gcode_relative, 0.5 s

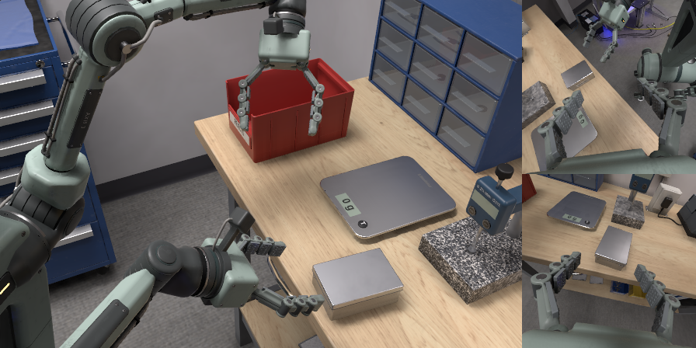R 514 227 90, 57 62 -54, 74 -67 0, 100. L 418 419 203, 18 -71 -68, -97 -25 1, 100. Camera 632 -253 729, -26 70 -67, 94 35 0

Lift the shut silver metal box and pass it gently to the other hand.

T1 G91 G1 X13.7 Y9.8 Z-19.6 A9.3 B-8.5 C-8.4 S100.0
